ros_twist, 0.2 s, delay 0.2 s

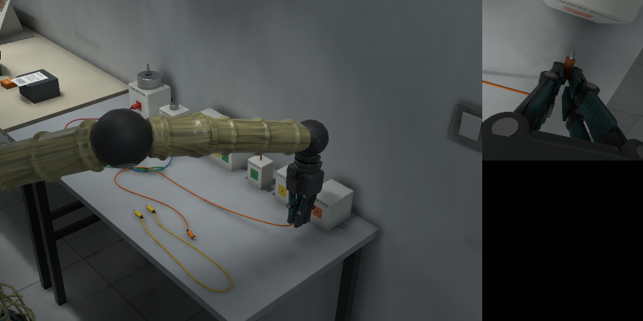R 807 -659 73, -6 0 -100, 8 -100 0, 11. Base. Camera -80 -1534 1005, 53 67 -53, 79 -61 2

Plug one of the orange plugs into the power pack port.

twist: {linear: {x: 0.019, y: -0.001, z: -0.027}, angular: {x: 0.00, y: 0.00, z: 0.00}}
gripper: {position: 0.000}
cmd_vel: {linear: {x: 0.000, y: 0.000}, angular: {z: 0.00}}
